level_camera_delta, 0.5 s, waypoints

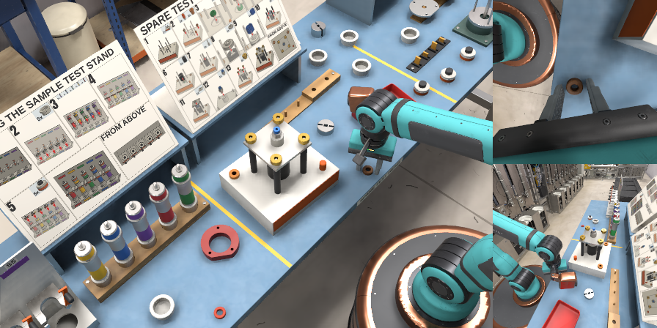R 237 1198 861, 0 100 0, -95 0 33, 38. Camera 1216, -6 80 60, 100 7 0

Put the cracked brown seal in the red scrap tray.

R501491500500500500462
